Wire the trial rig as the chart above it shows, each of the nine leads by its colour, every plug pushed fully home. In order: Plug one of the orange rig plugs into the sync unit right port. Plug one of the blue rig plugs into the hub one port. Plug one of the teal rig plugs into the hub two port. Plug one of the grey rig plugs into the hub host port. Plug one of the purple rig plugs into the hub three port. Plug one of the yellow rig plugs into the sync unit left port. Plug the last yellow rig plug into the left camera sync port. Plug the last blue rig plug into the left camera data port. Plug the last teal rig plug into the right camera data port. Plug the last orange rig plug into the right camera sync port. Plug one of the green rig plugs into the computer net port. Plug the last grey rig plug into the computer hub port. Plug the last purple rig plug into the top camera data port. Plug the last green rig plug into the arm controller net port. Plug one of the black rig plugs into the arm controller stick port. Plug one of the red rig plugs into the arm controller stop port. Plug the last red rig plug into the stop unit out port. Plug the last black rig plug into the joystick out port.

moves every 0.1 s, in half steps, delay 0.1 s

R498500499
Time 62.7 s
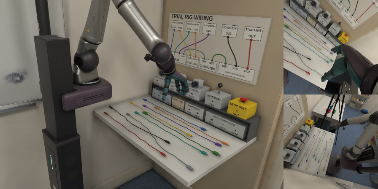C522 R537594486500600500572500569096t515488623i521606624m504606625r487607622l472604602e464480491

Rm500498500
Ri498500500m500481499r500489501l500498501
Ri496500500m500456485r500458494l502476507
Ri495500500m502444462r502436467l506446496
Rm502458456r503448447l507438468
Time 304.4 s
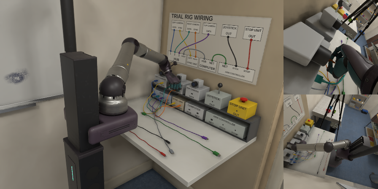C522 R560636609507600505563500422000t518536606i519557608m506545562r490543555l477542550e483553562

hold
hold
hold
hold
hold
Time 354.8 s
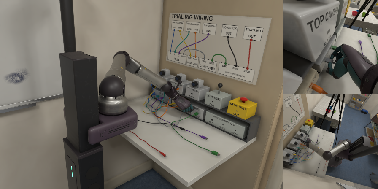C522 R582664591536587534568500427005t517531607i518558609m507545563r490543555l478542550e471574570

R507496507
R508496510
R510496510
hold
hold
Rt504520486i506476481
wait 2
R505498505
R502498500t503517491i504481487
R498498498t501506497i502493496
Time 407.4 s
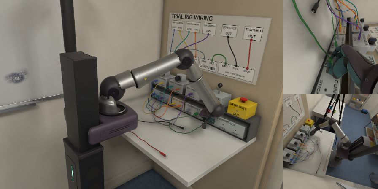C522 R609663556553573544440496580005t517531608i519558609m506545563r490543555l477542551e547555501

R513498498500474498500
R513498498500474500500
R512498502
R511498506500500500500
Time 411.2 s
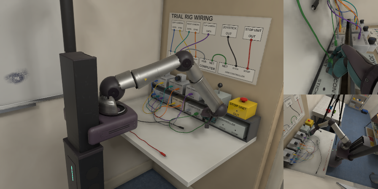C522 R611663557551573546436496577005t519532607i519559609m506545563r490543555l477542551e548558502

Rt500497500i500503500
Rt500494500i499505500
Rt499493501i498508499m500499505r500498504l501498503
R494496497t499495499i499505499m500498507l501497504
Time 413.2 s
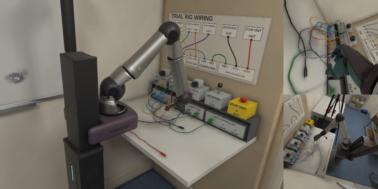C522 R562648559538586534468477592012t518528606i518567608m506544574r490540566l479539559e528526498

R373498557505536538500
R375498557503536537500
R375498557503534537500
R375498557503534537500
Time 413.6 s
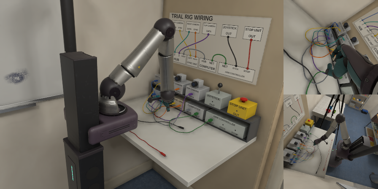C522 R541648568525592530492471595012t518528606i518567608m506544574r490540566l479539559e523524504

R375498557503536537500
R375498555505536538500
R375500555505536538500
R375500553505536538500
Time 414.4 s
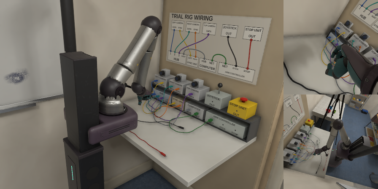C522 R501648587497595530541474588012t518528606i518567608m506544574r490540566l479539559e509523525

R375498553503538537500
R375500553503536537500
R375500553505536538500
R377506553505536538500
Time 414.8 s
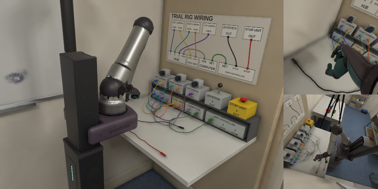C522 R481648597484593533562483577012t518528606i518567608m506544574r490540566l479539559e500525535

R384528549503534535500
R396552543502530531500
R425570530502522523500
R454576517501512515500
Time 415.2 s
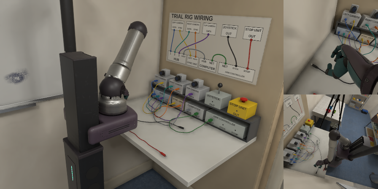C522 R462651605473588539577495563012t518528606i518567608m506544574r490540566l479539559e493532546

R480568506
R492554500502502502500
R498534498
hold
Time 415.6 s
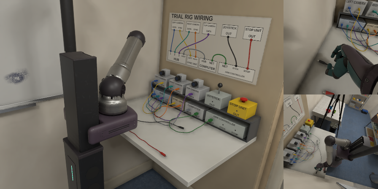C522 R456663608470586541581500559012t518528606i518567608m506544574r490540566l479539559e492544555

hold
hold
R498500498
hold
hold
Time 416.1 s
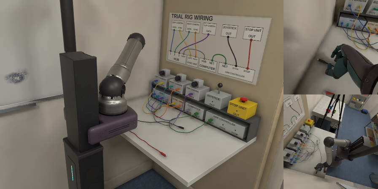C522 R456665608470586542581500558012t518528606i518567608m506544574r490540566l479539559e492546557

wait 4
R501498496
hold
hold
R494506509
R486514520500502500500
R478524530
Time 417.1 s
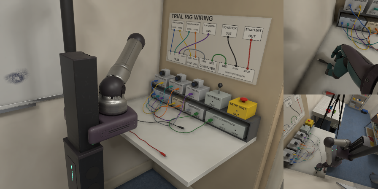C522 R455665609470586542581500558012t518528606i518567608m506544574r490540566l479539559e492546557

R475530534500504500500
R480532529
R486532520
R494526509
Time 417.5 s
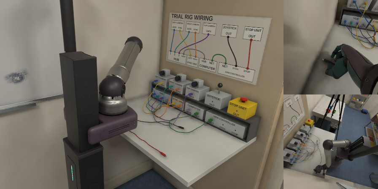C522 R452670614471586542582500557012t518528606i518567608m506544574r490540566l479539559e489551561

R498522502
R498516500
R498512498
hold
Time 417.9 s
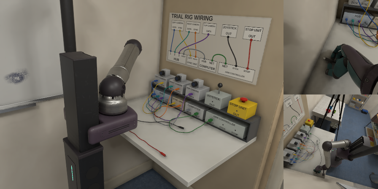C522 R451674615471586542582500557012t518528606i518567608m506544574r490540566l479539559e488555563

hold
Ri499500500
R500502498t499499501
hold
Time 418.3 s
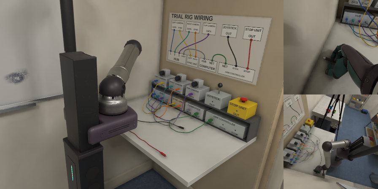C522 R451674615471586542582500557012t518528606i518566607m506544574r490540566l479539559e487556563

hold
Rt499504501i500496501
Rt500504501
R501502496i501496500
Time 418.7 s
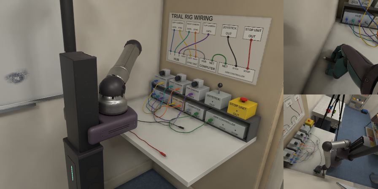C522 R451674615471586542582500557010t518529606i517565608m506544574r490540566l479539559e487556563

Rt500503500i501495500
Ri500495500
Rt499502500i500495500
Rt499502500i500495500
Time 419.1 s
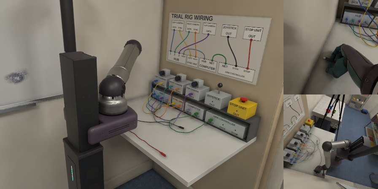C522 R451674615471586542582500557004t519533606i518559608m506544574r490540566l479539559e487556563

Rt499503500i501495500
Rt499499500i500499500
Rt499502499i500497499m500500499r500500499l500500499
Rt500505497i501495497m500500497r500500497l501500498
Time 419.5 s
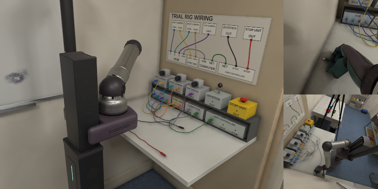C522 R451674615471586542582500557002t518533606i519557608m506544574r490540566l479539559e488556563

Rt500507497i501494497l501500497
Rm500500497r500500497
Rm500500497r500500497l501501497
Rm500500497r500500497
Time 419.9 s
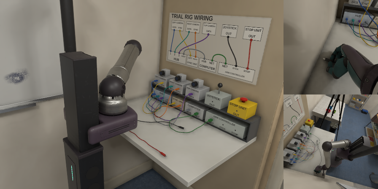C522 R451674615471586542582500557000t518534606i519556607m506544571r490540562l479539556e487556563

hold
Rm500500497r500500497l500500498
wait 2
Rm500500497r500501498l500501498
hold
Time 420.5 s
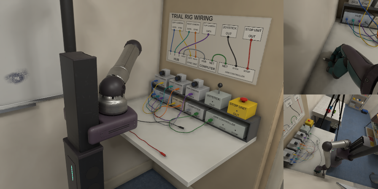C522 R451674615471586542582500557000t518535606i519556607m506544566r490540558l479540553e487556563

hold
R501490496t500508496i501492496m500501499r499502499l500501500
R499478494502500502500t501515492i503486492m500501500r499502500
R498462491504500503500t502520489i504482488e511476486
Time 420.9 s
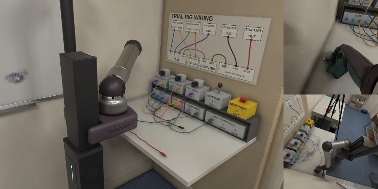C522 R451674615471586542582500557000t518535606i519556607m507544564r490541557l479541551e487556563

R498448489506500503500t502516492i503485491m500501499r500501499l500501499
R496426487507500504500t501512494i502489493
R495408485507500505500t501511495i502489494
R493388482509500506500t501511494
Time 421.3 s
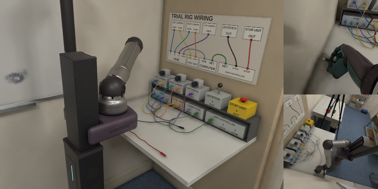C522 R451667614470585544582500557001t518535606i520556608m507545563r490543556l478542551e489551560

R494376480509500508500
R494368480511500508500
R494366480511500508500t504512493
R491364482511500506500
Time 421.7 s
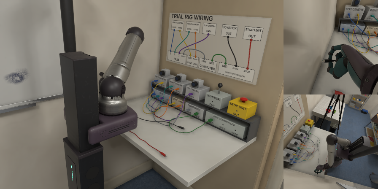C522 R450649612467581548582500557000t516535607i525554608m507545563r490543556l478542551e490536550

R491364484511500506500t505513492i496489493
R493364486511500508500t505512493i496490494
R493364486511500508500i497490493e485418381
R494364489513500509500
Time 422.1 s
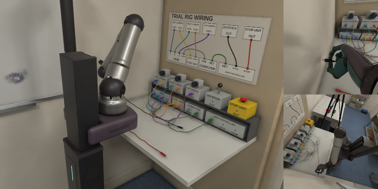C522 R449627610464577553582500557000t517535607i522555608m507545563r490543556l478542551e489520533

R492364488513500509500
R492364490513500509500i502490495
R492364490513500509500
R492362490511498508500
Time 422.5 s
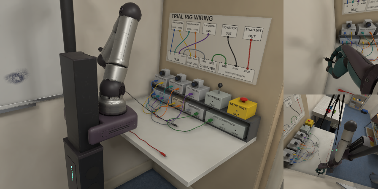C522 R448606608460571558583500556000t519535606i519555608m507545563r490543556l478542551e485508513

R492364488511498508500
R492374490511498506500
R492388490511500506500
R493408493509500506500
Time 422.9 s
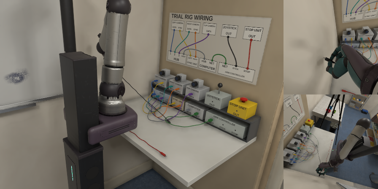C522 R446584607457566562582500557000t519535606i519556608m507545563r490543556l478542551e473502491

R497428495
R499452496506500503500
hold
hold
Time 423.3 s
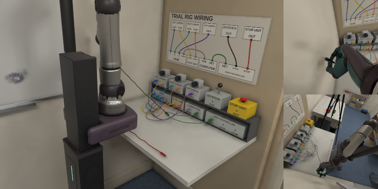C522 R445572607456563564582500557000t519535606i519556608m507545563r490543556l478542551e465502480

Rt501511494i502490493
hold
hold
hold
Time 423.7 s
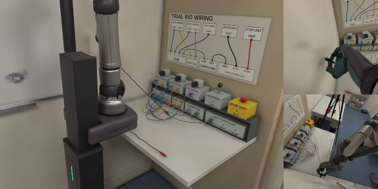C522 R445570607456562565582500557000t519535606i519556608m507545563r490543556l478542551e464502479

hold
R502502498
hold
hold
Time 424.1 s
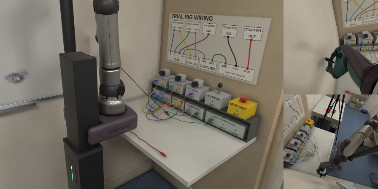C522 R445570607456562565582500557000t519535606i519556608m507545563r490543556l478542551e464502479

hold
hold
hold
hold
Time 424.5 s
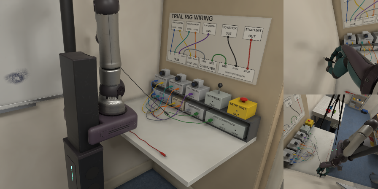C522 R445571607456562565582500557000t519535606i519556608m507545563r490543556l478542551e464502479

R495486493
R490474490504500503500
R481456484507500505500
R477446481509500506500
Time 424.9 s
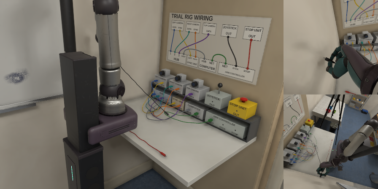C522 R445569606455561565582500557000t519535606i519556608m507545563r490543556l478542551e463502478

R477444481509500506500
R481452482507500505500
R488468487
hold
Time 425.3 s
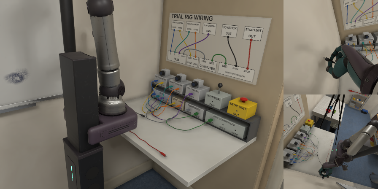C522 R441561604454557568582500557000t519535606i519556608m507545563r490543556l478542551e459503471

hold
hold
hold
hold
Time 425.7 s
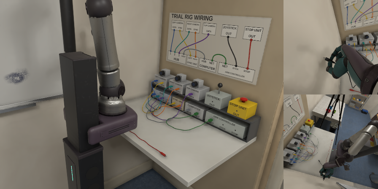C522 R440559603453556568583500557000t519535606i519556608m507545563r490543556l478542551e459503469

hold
hold
R505500497
R516508493500506500500
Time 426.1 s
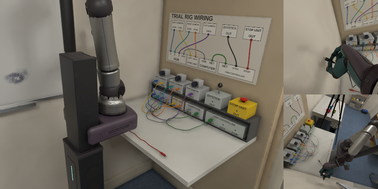C522 R440559603453556568582500557000t519535606i519556608m507545563r490543556l478542551e459503469

R531518488498512500500
R551532479498522500500
R569544473496530499500
R589556464494538499500e491502496
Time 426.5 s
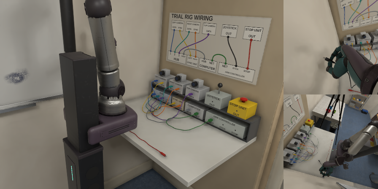C522 R444562602457556570585500552000t519535606i519556608m507545563r490543556l478542551e458503469

R602564459492544498500e507498505
R610570456492546498500t500510495i502489493
R612572457492548498500t501512494i503488492
R614574457492550498500t500511495
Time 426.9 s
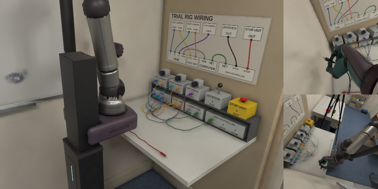C522 R459571596473559576595501532000t519535606i520556608m507545563r490543556l478542551e457504468

R614574457492550498500t502513493i500487491
R616574458492550498500t502516491i503485489
R614574457492550498500t502518490i504483488
R614574457492550498500t502514493i503486491m500500499r500501499
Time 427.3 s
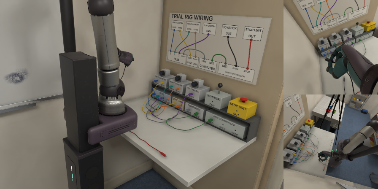C522 R478583590494563578600502506000t518535606i519555608m507545563r490543556l478542551e461502475

R615574455492548498500t501512494i502488492
R616570449492544498500t502514492i503486490
R615566443492538500500t502514493i503486491
R613562435494532501500t501511494i502488492
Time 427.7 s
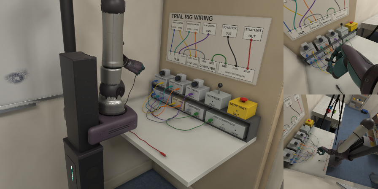C522 R497595583515566574598501480000t518535606i519556608m507545562r490544555l478542551e471502487

R612560428493528503500t501510495i502489493m500500501
R610558426495524503500t502512494i502488492
R611556424495522503500t502511494
R611556424493522503500t502512493
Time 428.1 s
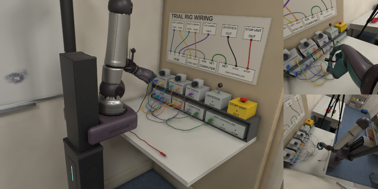C522 R515605573526569568593501464001t518535607i522555608m507545562r490544555l478542551e477502493

R611556422493522503500t502515492i503486490
R611556422493524503500t502517491i504484489
R611556422495522503500t502519489i504482487
R611556424495522503500t503521487i505480485
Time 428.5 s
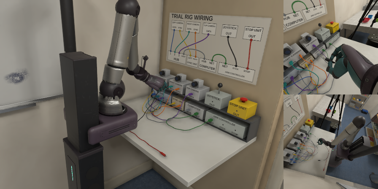C522 R533614561532571562588501453000t519535606i519555608m507545563r490544555l478542551e485504496

R609556424495522503500t503523485i505479483
R611556424494522501500e588532511
R609556424494522501500e590536508
R611556424493524503500
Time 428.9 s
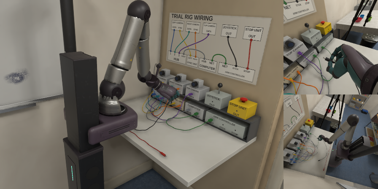C522 R551624549538574556582501443000t519536606i519556608m507545563r490544555l478542551e497508499

R611556424495522503500t503521487i505480484
R612558428495522503500t503523485i505478482
R611564434495520503500
R612572451495518503500
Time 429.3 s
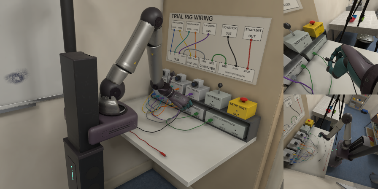C522 R569633537543576549575501434000t519536606i519556608m507545563r490544555l478542551e511514499

R611582465493516503500
R610590481495512503500
R607596493495510505500
R604598498495510505500
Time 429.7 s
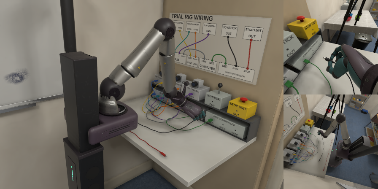C522 R587645530545578543568500427000t519536606i519556608m507545563r490544555l478542551e526525501

R602596500495510505500
R586590500495508503500e564594519
R567578501
R545564501498504502500
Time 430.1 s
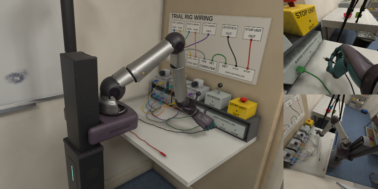C522 R604661530545581538565500424000t519536606i519556608m507545563r490544555l478542551e538540505

R529552500
R514542501
R506532499t502519488i504481485
R502524500t501515492i503485489m500500498l500500499
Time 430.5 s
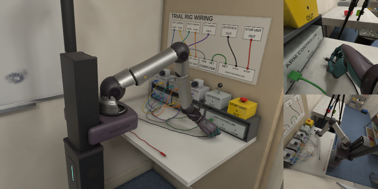C522 R610671530545581537563500423000t519536606i519556608m507545563r490544555l478542551e543550507

R500518498t501510495i502488492
Rm500500499
Rm500500501l500500501
Rt501513493i501486490
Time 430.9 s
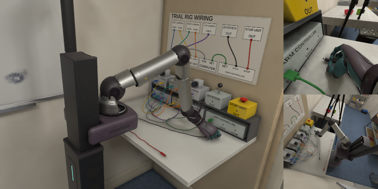C522 R610674530545581537563500423001t519535607i521556608m507545561r490544555l478542550e544553507

Rt501516491i501484488r500500501
Rt502518490i502483487
R498504500t503520488i504481486
Rt503522486i505480484l501500500
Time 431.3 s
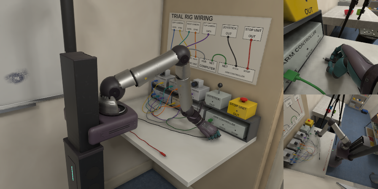C522 R611674530545581537563500422000t518535606i519555608m507545562r490544556l477542551e544553507

Rt503523486i505479483
hold
Rt503522487i505480484
R498502498497500504500t501511494i502489493
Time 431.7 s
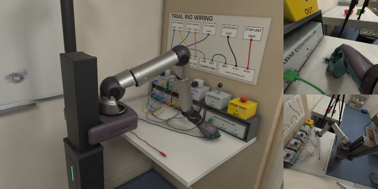C522 R611674530545581537563500423000t519535606i519555608m507545562r490544556l478542551e544553507

R498502498492500511500t500499500i500499500
R498500500491500513500t500497500i499502500
Rt500496500i498504500
R496500499497500506500t500496501i499504500
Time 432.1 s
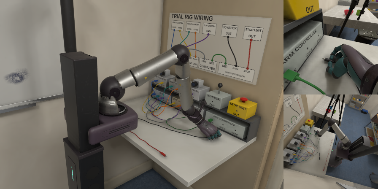C522 R611674530542584534563500422002t519534606i519556608m507545562r490544556l478542551e544552508

Ri499503500
Rt500499500i499503500
Rt499499499i499502500
hold
